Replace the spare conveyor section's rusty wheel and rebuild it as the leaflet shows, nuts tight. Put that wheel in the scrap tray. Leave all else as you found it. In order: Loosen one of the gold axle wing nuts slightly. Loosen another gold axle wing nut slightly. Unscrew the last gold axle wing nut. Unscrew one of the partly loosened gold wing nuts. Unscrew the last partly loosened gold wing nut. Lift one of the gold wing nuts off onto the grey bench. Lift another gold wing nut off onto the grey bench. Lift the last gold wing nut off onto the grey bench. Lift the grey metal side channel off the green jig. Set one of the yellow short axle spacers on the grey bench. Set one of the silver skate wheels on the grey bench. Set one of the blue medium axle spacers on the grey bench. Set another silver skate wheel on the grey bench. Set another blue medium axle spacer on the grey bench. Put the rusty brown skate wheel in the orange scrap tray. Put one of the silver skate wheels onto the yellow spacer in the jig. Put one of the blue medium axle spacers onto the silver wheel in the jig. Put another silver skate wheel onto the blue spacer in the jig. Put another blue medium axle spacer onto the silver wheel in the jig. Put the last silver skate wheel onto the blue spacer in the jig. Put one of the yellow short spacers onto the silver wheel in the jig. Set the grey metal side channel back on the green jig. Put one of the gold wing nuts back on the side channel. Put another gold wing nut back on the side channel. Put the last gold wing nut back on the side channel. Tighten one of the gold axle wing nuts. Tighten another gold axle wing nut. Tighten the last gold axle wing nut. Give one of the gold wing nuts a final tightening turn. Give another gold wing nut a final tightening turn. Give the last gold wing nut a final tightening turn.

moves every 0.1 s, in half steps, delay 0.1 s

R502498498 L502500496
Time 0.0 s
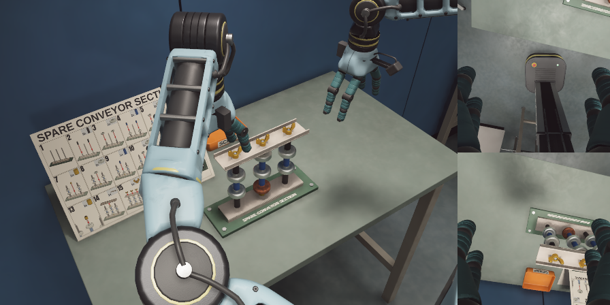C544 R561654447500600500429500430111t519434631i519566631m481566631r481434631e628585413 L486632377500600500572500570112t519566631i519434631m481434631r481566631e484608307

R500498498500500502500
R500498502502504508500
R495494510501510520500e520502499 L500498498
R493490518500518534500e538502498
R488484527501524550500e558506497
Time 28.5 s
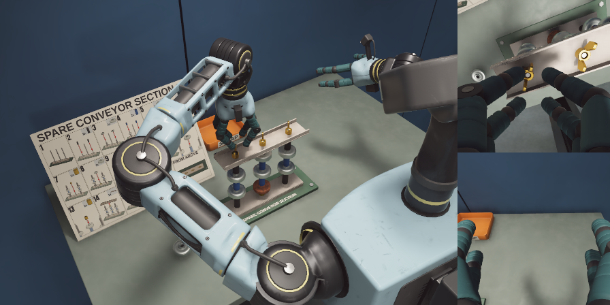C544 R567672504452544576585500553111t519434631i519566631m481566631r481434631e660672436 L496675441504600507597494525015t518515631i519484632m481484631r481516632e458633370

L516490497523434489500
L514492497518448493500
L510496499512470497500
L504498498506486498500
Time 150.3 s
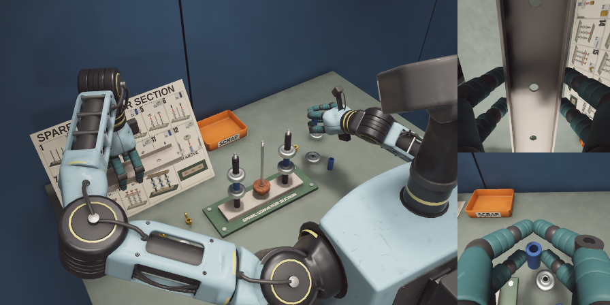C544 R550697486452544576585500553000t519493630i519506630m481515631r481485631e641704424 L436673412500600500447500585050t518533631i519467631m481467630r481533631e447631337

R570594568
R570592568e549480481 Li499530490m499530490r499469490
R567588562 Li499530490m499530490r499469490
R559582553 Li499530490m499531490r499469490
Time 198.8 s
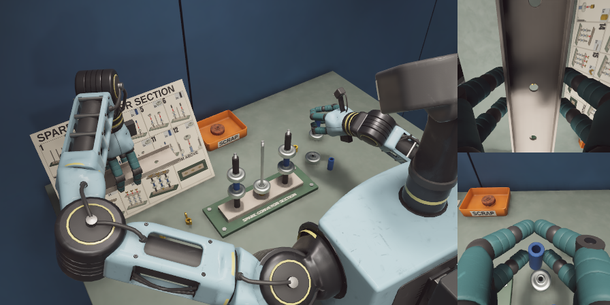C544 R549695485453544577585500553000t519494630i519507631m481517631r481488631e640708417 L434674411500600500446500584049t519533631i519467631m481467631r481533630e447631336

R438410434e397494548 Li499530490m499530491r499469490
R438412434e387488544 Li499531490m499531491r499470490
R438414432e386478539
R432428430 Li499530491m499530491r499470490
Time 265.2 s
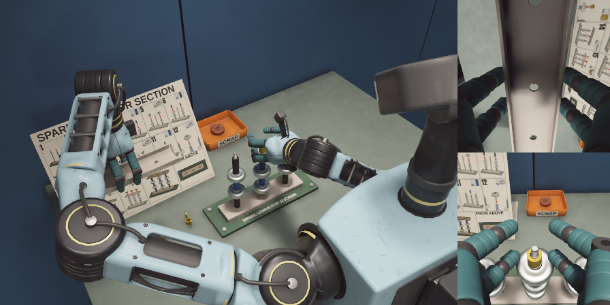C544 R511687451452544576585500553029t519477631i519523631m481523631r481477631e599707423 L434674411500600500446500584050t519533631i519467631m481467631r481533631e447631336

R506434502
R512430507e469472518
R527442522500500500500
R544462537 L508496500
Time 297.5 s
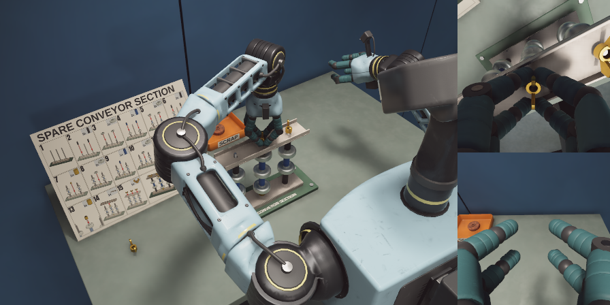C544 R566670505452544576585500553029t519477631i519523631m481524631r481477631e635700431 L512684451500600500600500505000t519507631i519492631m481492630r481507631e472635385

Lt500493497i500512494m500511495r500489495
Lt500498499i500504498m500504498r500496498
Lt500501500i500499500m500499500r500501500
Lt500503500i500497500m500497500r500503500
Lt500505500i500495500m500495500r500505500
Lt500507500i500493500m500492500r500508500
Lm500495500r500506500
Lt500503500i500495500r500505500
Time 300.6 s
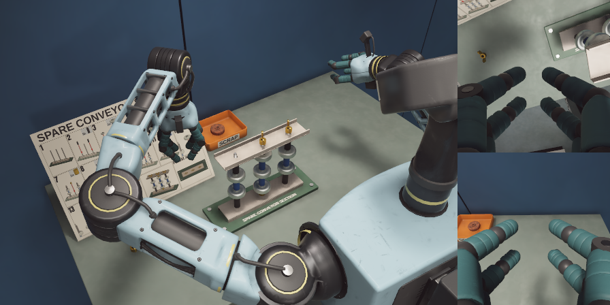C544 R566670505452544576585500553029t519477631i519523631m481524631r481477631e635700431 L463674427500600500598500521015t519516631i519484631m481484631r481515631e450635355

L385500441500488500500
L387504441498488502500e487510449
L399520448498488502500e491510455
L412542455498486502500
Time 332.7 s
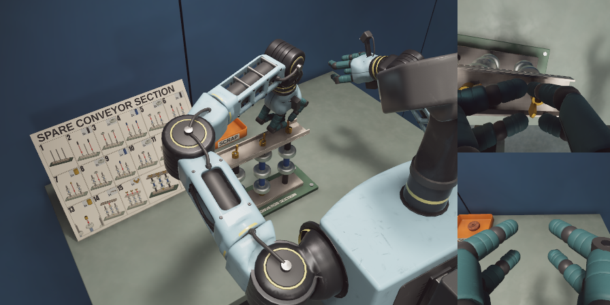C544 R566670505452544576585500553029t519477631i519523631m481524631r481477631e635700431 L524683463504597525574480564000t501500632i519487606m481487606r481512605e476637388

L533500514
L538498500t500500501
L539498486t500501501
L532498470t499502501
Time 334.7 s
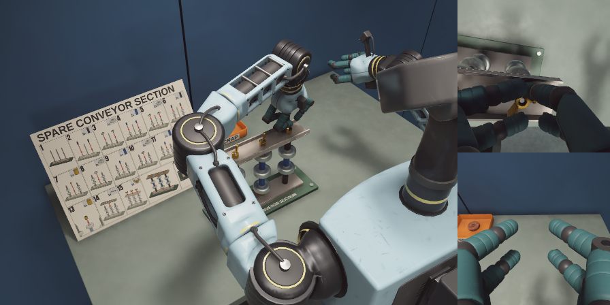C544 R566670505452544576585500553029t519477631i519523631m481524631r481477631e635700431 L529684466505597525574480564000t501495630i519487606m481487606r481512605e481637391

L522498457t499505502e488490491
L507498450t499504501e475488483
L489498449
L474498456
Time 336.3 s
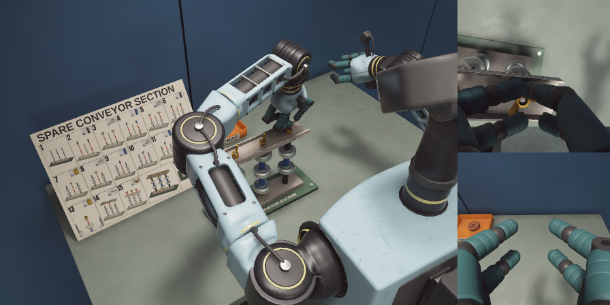C544 R566670505452544576585500553029t519477631i519523631m481524631r481477631e635700431 L529684466504597525574480564000t501495630i519487606m481487606r481512605e480637391

L522498457t499506502
L507498450
L491498447
L474498456
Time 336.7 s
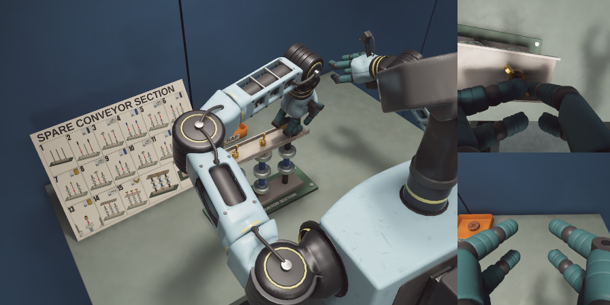C544 R566670505452544576585500553029t519477631i519523631m481524631r481477631e635700431 L534684460504596526574479564000t501502633i519487606m481487606r481512605e479636390

L464500468
L459500488t500497499
L458500504t500496498
L465500522t500495498
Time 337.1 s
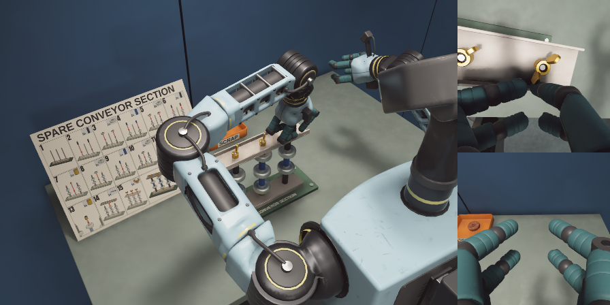C544 R566670505452544576585500553029t519477631i519523631m481524631r481477631e635700431 L529684455505596526574479564001t501504634i519487606m481487606r481512605e473636385

L476500535
L491500544t499496499
L507500546
L522500537
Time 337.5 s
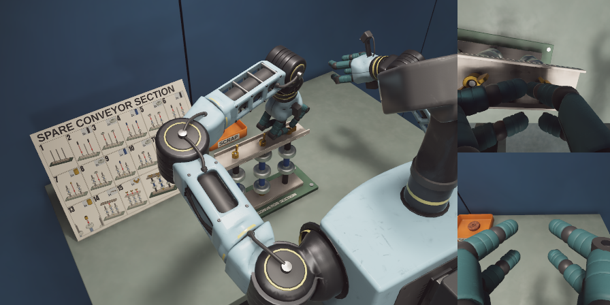C544 R566670505452544576585500553029t519477631i519523631m481524631r481477631e635700431 L524684460505597525574480564000t501497631i519487606m481487606r481512605e474637386

L535500526t500501500
L540500508t500501500
L541498490t500505501
L534498472t499505502
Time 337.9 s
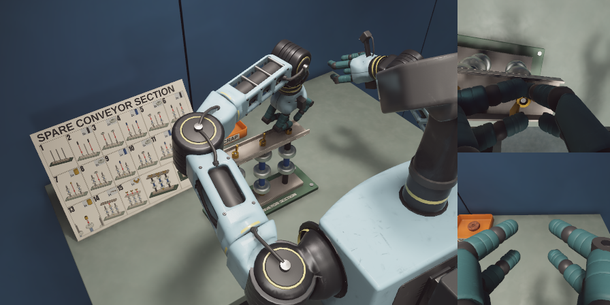C544 R566670505452544576585500553029t519477631i519523631m481524631r481477631e635700431 L528684465505597525574480564000t501494630i519487606m481487606r481512605e480637391

L524498457t499506502
L509498450t499505501
L493498448t499503501
L478498459t499501500
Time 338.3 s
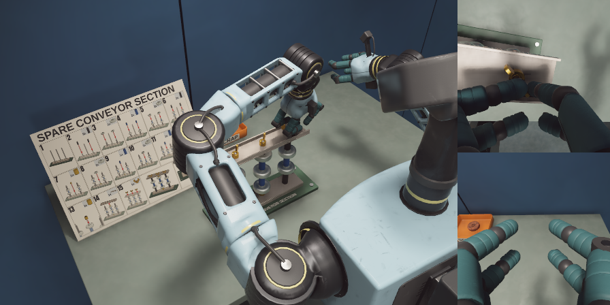C544 R566670505452544576585500553029t519477631i519523631m481524631r481477631e635700431 L534684460504597526574479564000t501501633i519487606m481487606r481512605e479636390

L468498472
L471500484
Lt499496498
Lt499495498
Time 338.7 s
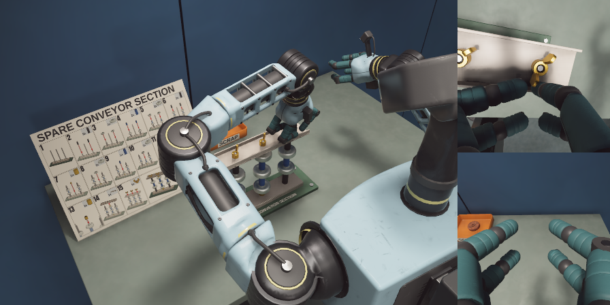C544 R566670505452544576585500553029t519477631i519523631m481524631r481477631e635700431 L530684455505596526574479564001t501505634i519487606m481487606r481512605e473636386

Lt499494498
hold
Lt500494497
Lt500495498
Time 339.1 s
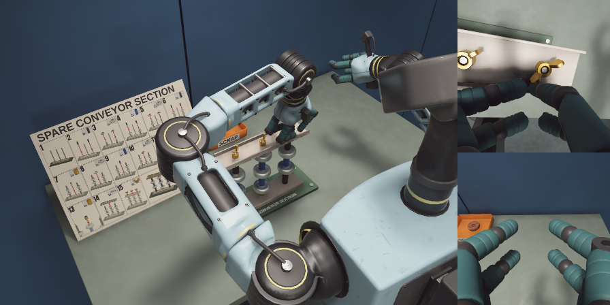C544 R566670505452544576585500553029t519477631i519523631m481524631r481477631e635700431 L529684455505597525574480564000t501502633i519487606m481487606r481512605e473636386

hold
L498488496t500497498
L498468496
L498456500498508500500
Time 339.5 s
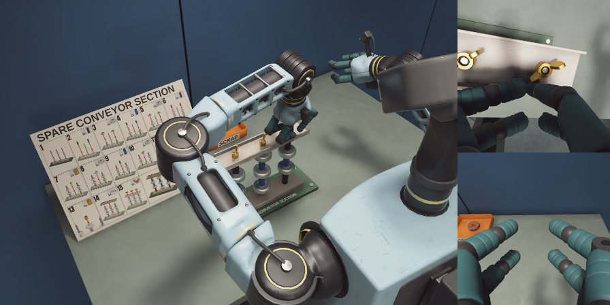C544 R566670505452544576585500553029t519477631i519523631m481524631r481477631e635700431 L529684455505597525574480564000t501499632i519487606m481487606r481512605e473636386

L500458504494522502500t499500500
L499470510490542503500t499502501
L499482512486562505500t499503502
L499490514484576507500t500502501
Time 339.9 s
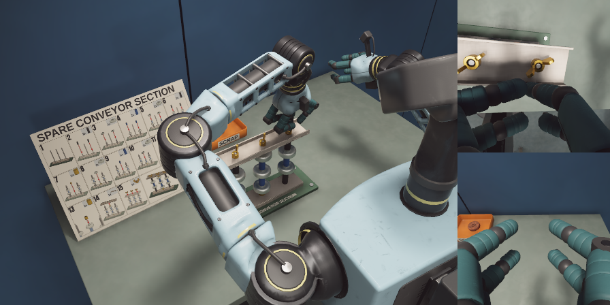C544 R566670505452544576585500553029t519477631i519523631m481524631r481477631e635700431 L529677456506597522581482556000t501497631i519487606m481487606r481512605e475634387

L499496514483582511500
L501496516485584513500
L501496516487584515500
L501498514489576515500
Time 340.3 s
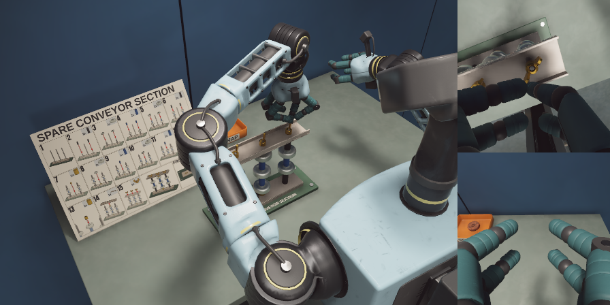C544 R566670505452544576585500553029t519477631i519523631m481524631r481477631e635700431 L529676458508599509598490519000t501499632i519487606m481487606r481512605e483635391

L499498510493564514500
L500500504497544510500
L498498500500524506500
hold
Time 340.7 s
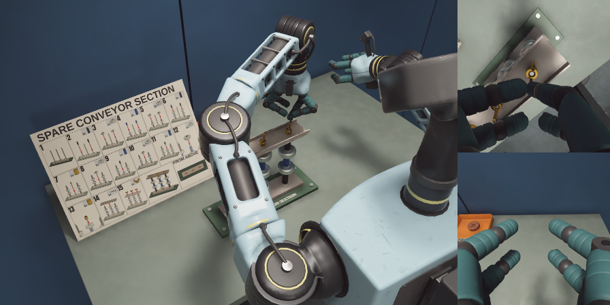C544 R566670505452544576585500553029t519477631i519523631m481524631r481477631e635700431 L529676461501600500596499473000t501499632i519487606m481487606r481512605e492635395

hold
hold
Lt500501500
Lt502510503i500495508m500494508r500506508
Lt507530507i500479522m500479522r500522522
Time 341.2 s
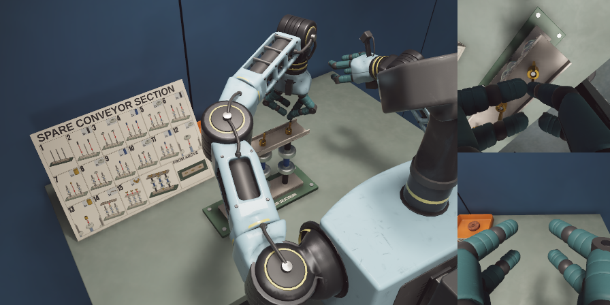C544 R566670505452544576585500553029t519477631i519523631m481524631r481477631e635700431 L529676461500600500595500469000t501500632i519487606m481487606r481512605e492634395

Lt512550504i500459526m500459526r500541526
Lt512553497i500453518m500453518r500547518
Lt510538493
Lt506521493i500480499m500480499r500520500
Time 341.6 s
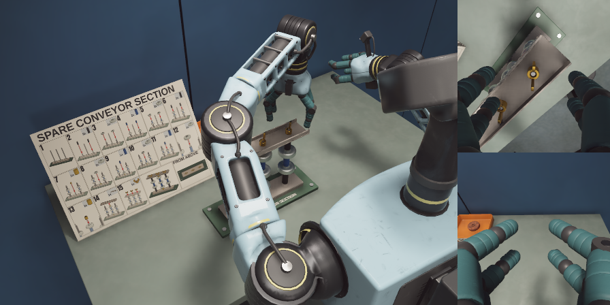C544 R566670505452544576585500553029t519477631i519523631m481524631r481477631e635700431 L529676461500600500595500469089t513552636i519447632m481447633r481553632e492634395

Lt504509497
Li500497499
Lt501495499i500501499m500501499r500500499
Lt500491501i500508502m500508502r500493502
Lt500474505i500516505m500516505r500484505
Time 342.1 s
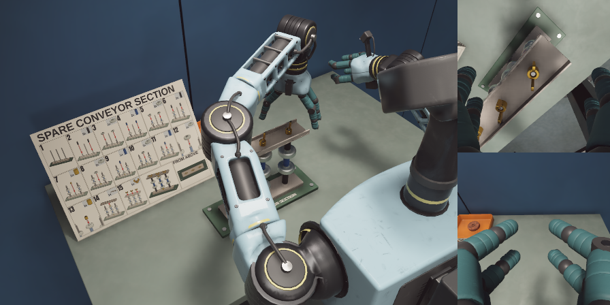C544 R566670505452544576585500553029t519477631i519523631m481524631r481477631e635700431 L529676461500600500595500469112t518565632i519435631m481435631r481566631e492634395

Lt500471503i500516504m500516504r500484504
Lt500471501i500517503m500517503r500483503
Lt500481498i500517502m500517502r500483502
Lt500485496i500517501m500517501r500483501
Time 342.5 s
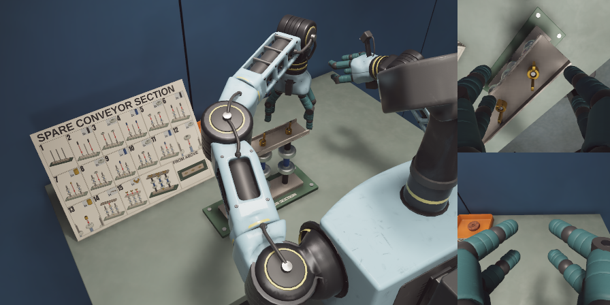C544 R566670505452544576585500553029t519477631i519523631m481524631r481477631e635700431 L529676461500600500595500469067t518534635i519451635m481451635r481550635e492634395

Li500517500m500517500r500483500
Li500516499m500516499r500484499
Li500513498m500513498r500487498
Li500510498m500510498r500490498
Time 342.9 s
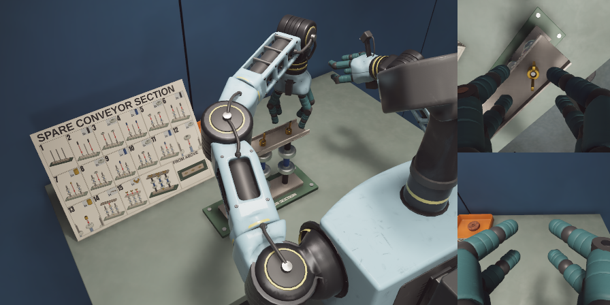C544 R566670505452544576585500553029t519477631i519523631m481524631r481477631e635700431 L529676461500600500595500469034t518520631i519470636m481470636r481531636e492634395

Li500508498m500507498r500492498
Li500507498m500506498r500493498
Li500506498m500505498r500494498
L500502496t500496500i500504498m500504498r500495498
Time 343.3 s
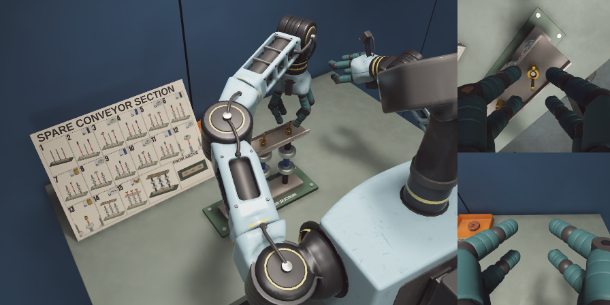C544 R566670505452544576585500553029t519477631i519523631m481524631r481477631e635700431 L529676461500600500595500469023t518519631i519481634m481480634r481520634e492634395

L500514496500502500500i500502498m500503498r500497498
L498530496500506500500
L498540498500508500500
L498540498500508500500
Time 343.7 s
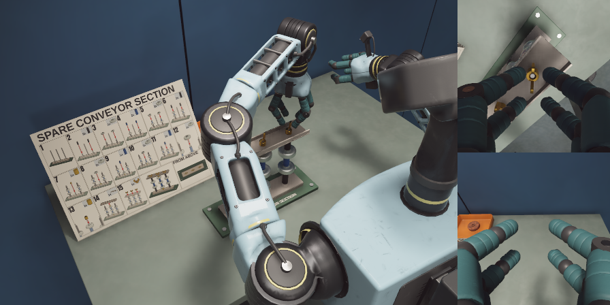C544 R566670505452544576585500553029t519477631i519523631m481524631r481477631e635700431 L529678461500600500595500468015t518516631i519484631m481484631r481515632e492636395

L498528496
hold
hold
hold
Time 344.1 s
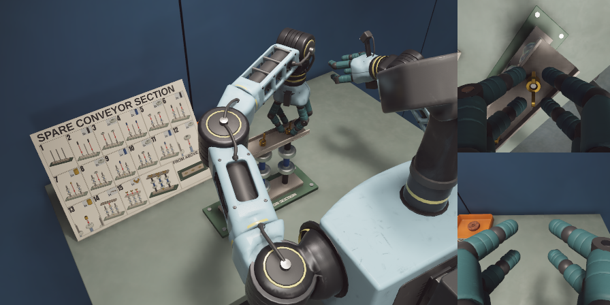C544 R566670505452544576585500553029t519477631i519523631m481524631r481477631e635700431 L529684461500600500594500465015t518516631i519484631m481485631r481515631e491638395

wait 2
Lt500495500i500505500m500505500r500495500
hold
Lt500495500m500505500r500495500
Lt500494500i500505500m500505500r500494500
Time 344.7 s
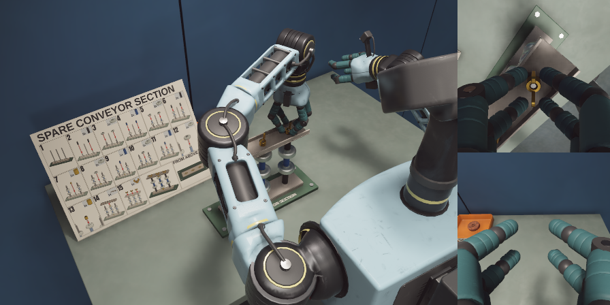C544 R566670505452544576585500553029t519477631i519523631m481524631r481477631e635700431 L529684461500600500594500465009t518512631i519487631m481488631r481512631e490638395

Lt500495500i500505500m500505500r500494500
Lt500494500i500505500m500505500r500494500
L500500498500512500500t500495498i500506497m500507497r500493497
L500500498500532500500t500485492i500521488m500522488r500479488
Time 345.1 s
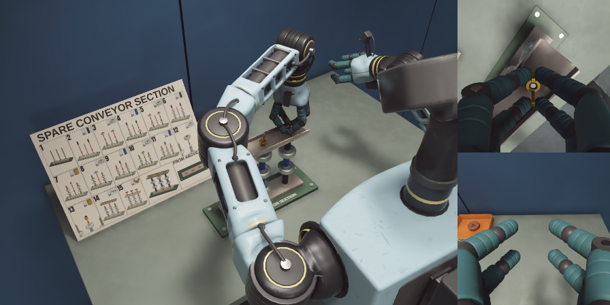C544 R566670505452544576585500553029t519477631i519523631m481524631r481477631e635700431 L529683461500600500594500465001t518508632i519491632m481491632r481508632e490638395

L498500498500552500500t500477485i500534476m500534476r500467476
L498498498500562498500t500476483i500537472m500536472r500463471
L498498498502564498500t500477484
L498498498502566500500m500535473
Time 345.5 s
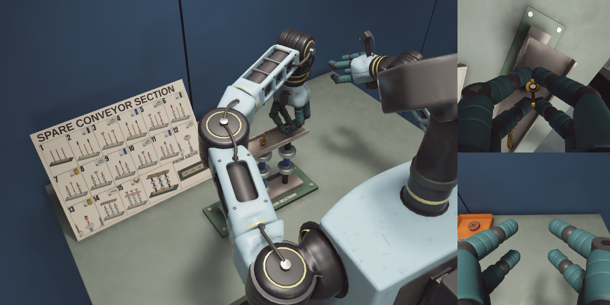C544 R566670505452544576585500553029t519477631i519523631m481524631r481477631e635700431 L529684461500600499582500442000t518505630i519492631m481493631r481507631e491639395

L498498498502560500500r500464472
L500498498500552500500
L500496498500540500500
L500496498500532500500
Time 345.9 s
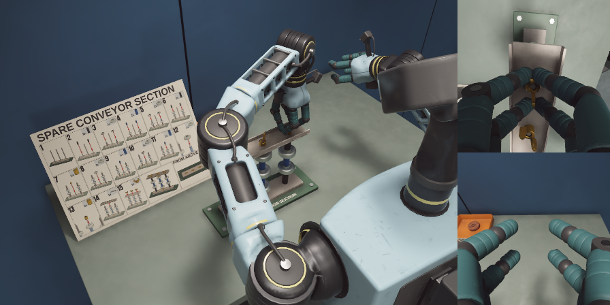C544 R566670505452544576585500553029t519477631i519523631m481524631r481477631e635700431 L529684461500600500556500417000t518505630i519492631m481494630r481507631e490639395

L500496498500522498500
L500498498500514498500
L500498498502508498500
L500496498502506500500t500478486m500533475r500463471
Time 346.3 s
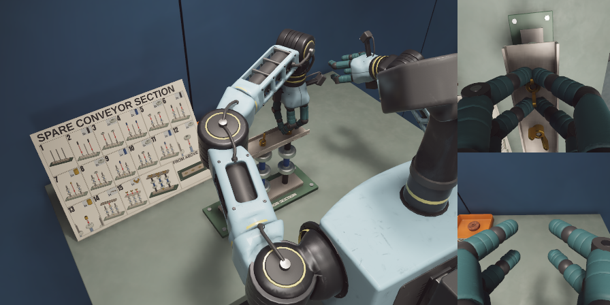C544 R566670505452544576585500553029t519477631i519523631m481524631r481477631e635700431 L529684461500600499544500410000t518505630i519491631m481494630r481508631e491639395

L500496498502506500500
L500498498500506500500
hold
hold
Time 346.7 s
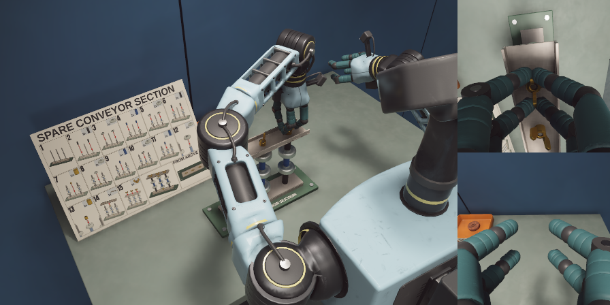C544 R566670505452544576585500553029t519477631i519523631m481524631r481477631e635700431 L529684461500600500542500409000t518505630i519491631m481495630r481508631e491639395

hold
Lt500489494i500521489m500518490r500478488
Lt500499500i500499500m500499500r500499500
Lt500502500i500498500m500498500r500502500
Lt500504500i500496500m500496500r500504500
Lt500508500i500494500m500493500r500506500
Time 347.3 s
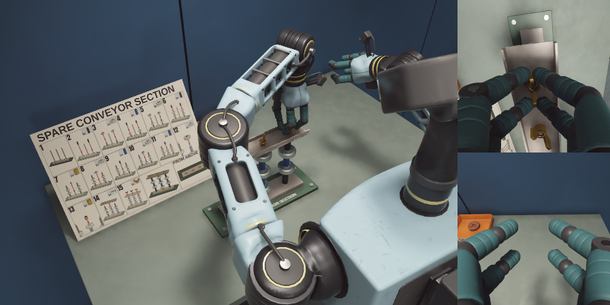C544 R566670505452544576585500553029t519477631i519523631m481524631r481477631e635700431 L529684461500600500541500409002t518507630i519488631m481493631r481511632e491639396

L498498496t500508500i500494499m500492500r500506499
L498498496500502500500t500506501i500497500r500503499
hold
hold
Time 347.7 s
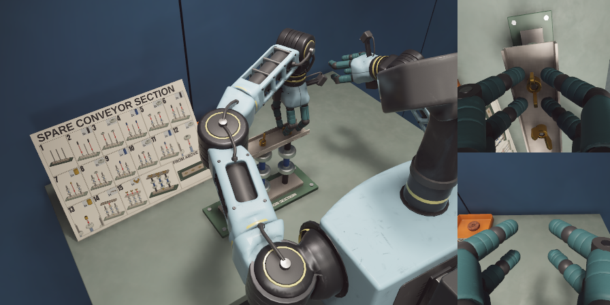C544 R566670505452544576585500553029t519477631i519523631m481524631r481477631e635700431 L529684461500600500540500408015t518515631i519483631m481485631r481516631e491639395

Li500501500
hold
Lm500500501
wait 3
L498480496
L498464494502498500500
L492458492502492500500
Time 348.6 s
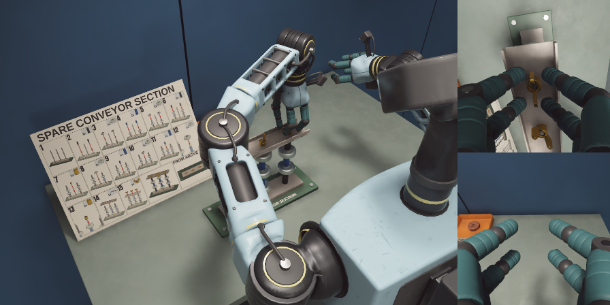C544 R566670505452544576585500553029t519477631i519523631m481524631r481477631e635700431 L529683461500600500540500408015t518515631i519484631m481484631r481516631e491639395

L481466485500480500500
L463480476500454500500
L448492467500426498500
L436500458500408498500
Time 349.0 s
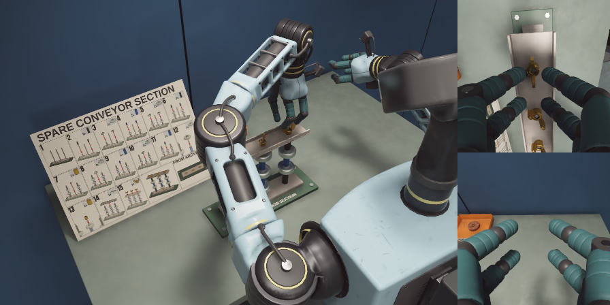C544 R566670505452544576585500553029t519477631i519523631m481524631r481477631e635700431 L526677460500600500550500414015t518515631i519484631m481484631r481516631e488636394

L433502454500404498500
L440502459498416500500
L454502467498434500500
L473500480498460500500e481492485
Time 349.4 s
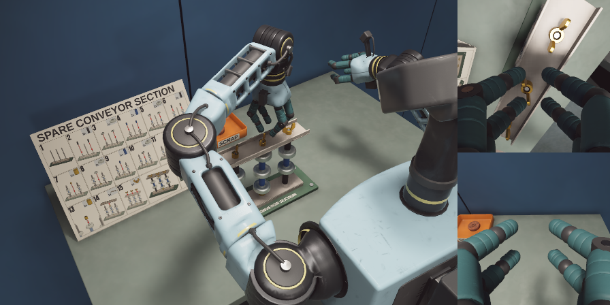C544 R566670505452544576585500553029t519477631i519523631m481524631r481477631e635700431 L515677453500600501588500453015t518515631i519484631m481484631r481516631e476636388

hold
hold
hold
hold
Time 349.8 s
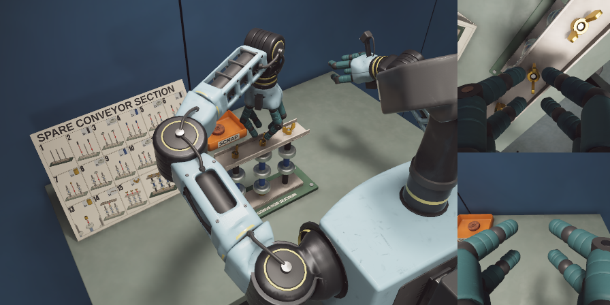C544 R566670505452544576585500553029t519477631i519523631m481524631r481477631e635700431 L512677451500600500595500469015t518515631i519484631m481484631r481516631e473635385

L498512496500502500500
L498524496500504500500
L498532496500506500500
L500532498500506500500
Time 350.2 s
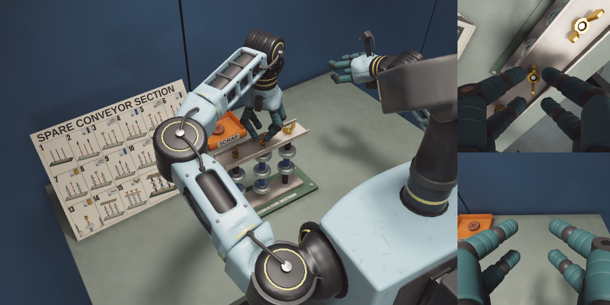C544 R566670505452544576585500553029t519477631i519523631m481524631r481477631e635700431 L512679451500600500595500468015t518515631i519484631m481484631r481516631e473636385

L500524496
hold
hold
hold
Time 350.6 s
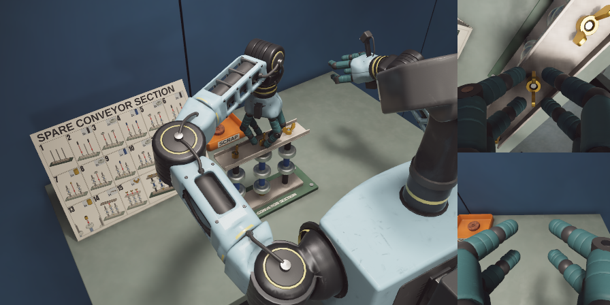C544 R566670505452544576585500553029t519477631i519523631m481524631r481477631e635700431 L512684451500600500594500466015t518515631i519484631m481484631r481516631e472638385

Lt500495500i500505500m500506500r500495500
hold
Lt500495500m500506500
Lt500495500i500505500m500506499r500495500
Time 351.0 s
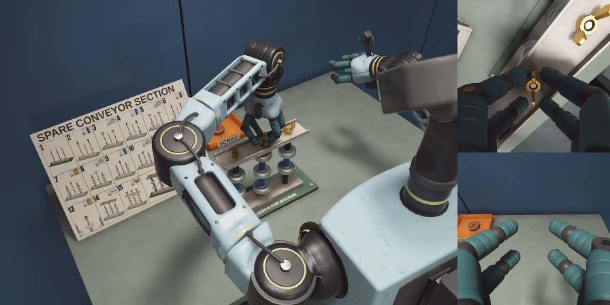C544 R566670505452544576585500553029t519477631i519523631m481524631r481477631e635700431 L512684451500600500594500466009t518512631i519487631m481488632r481513631e472638385

Lt500495500i500505500m500506500r500495500
Lt500495500i500505500m500501500r500495500
L500498498500512500500t500500499i500501500r500495500
L500498498500534500500t500490495i500514493m500516492r500486493
